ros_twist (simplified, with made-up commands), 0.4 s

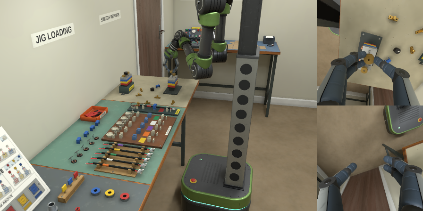R 170 -569 178, 0 0 -100, 25 97 0, 62, tips 0 -40 145, 12 39 146, -12 39 147. L 373 -81 160, 0 0 -100, 98 21 0, 16, tips 0 16 145, 12 -17 147, -12 -17 146. Base. Camera -155 1704 743, 30 -86 -41, -95 -32 -2

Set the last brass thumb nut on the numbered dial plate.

right_twist: {linear: {x: 0.000, y: 0.001, z: 0.000}, angular: {x: 0.00, y: 0.00, z: 0.00}}
right_gripper: {position: 0.063}
right_thumb: {thumb_x: 0.000, thumb_y: 0.000, thumb_z: 0.000}
right_index: {index_x: 0.000, index_y: 0.000, index_z: 0.000}
right_middle: {middle_x: 0.000, middle_y: 0.000, middle_z: 0.000}
left_twist: {linear: {x: -0.001, y: 0.000, z: -0.001}, angular: {x: 0.00, y: 0.00, z: 0.00}}
left_gripper: {position: 0.001}
left_thumb: {thumb_x: 0.000, thumb_y: 0.000, thumb_z: 0.000}
left_index: {index_x: 0.000, index_y: 0.000, index_z: 0.000}
left_middle: {middle_x: 0.000, middle_y: 0.000, middle_z: 0.000}
cmd_vel: {linear: {x: 0.000, y: 0.000}, angular: {z: 0.000}}
